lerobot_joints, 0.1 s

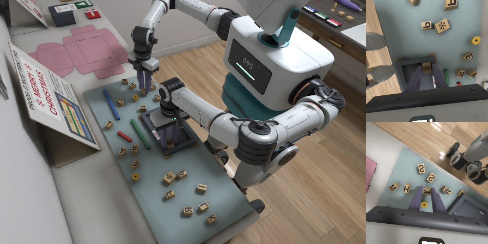R joints 100 70 -103 117 -89 85 21, 392 -321 844, 0 0 -100, -44 90 0, 27. L joints 100 11 -102 93 -81 80 -7, 425 -5 850, 0 0 -100, 100 5 0, 34. Torso joints 288. Base. Camera 692 503 1626, -35 -56 -75, -88 47 7
{"right_j1.pos": 99.8, "right_j2.pos": 70.0, "right_j3.pos": -103.1, "right_j4.pos": 117.5, "right_j5.pos": -89.0, "right_j6.pos": 85.0, "right_j7.pos": 21.2, "right_grip.pos": 21, "left_j1.pos": 99.6, "left_j2.pos": 11.5, "left_j3.pos": -101.9, "left_j4.pos": 93.5, "left_j5.pos": -81.3, "left_j6.pos": 79.5, "left_j7.pos": -6.7, "left_grip.pos": 27, "t1.pos": 287.9, "forward.pos": 0.0, "left.pos": 0.0, "turn_left.pos": 0.0}

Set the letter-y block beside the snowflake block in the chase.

{"right_j1.pos": 101.7, "right_j2.pos": 69.2, "right_j3.pos": -101.3, "right_j4.pos": 117.5, "right_j5.pos": -86.6, "right_j6.pos": 87.9, "right_j7.pos": 20.7, "right_grip.pos": 18, "left_j1.pos": 100.6, "left_j2.pos": 13.8, "left_j3.pos": -101.1, "left_j4.pos": 94.6, "left_j5.pos": -80.5, "left_j6.pos": 80.7, "left_j7.pos": -9.4, "left_grip.pos": 31, "t1.pos": 287.9, "forward.pos": 0.0, "left.pos": 0.0, "turn_left.pos": 0.0}
